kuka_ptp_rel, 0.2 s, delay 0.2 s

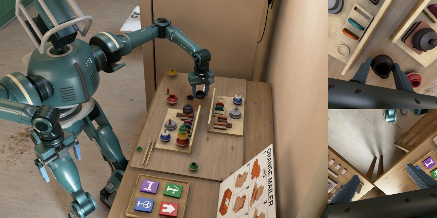R joints -22 134 29 113 -52 76 -143, 392 -278 262, 0 0 -100, 0 100 0, 110. L joints 87 89 -91 104 -91 86 -22, 368 484 99, 0 0 -100, -60 -80 0, 49. Torso joints 356. Base. Camera 1112 -556 1088, -52 55 -65, 74 68 -2

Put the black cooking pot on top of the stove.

R: PTP_REL {A1 -0.05, A2 -0.01, A3 -0.03, A4 0.05, A5 -0.06, A6 -0.09, A7 0.03}
L: PTP_REL {A1 2.29, A2 -9.08, A3 -1.90, A4 -9.04, A5 0.50, A6 0.40, A7 1.88}
L: GRIP(42.6)
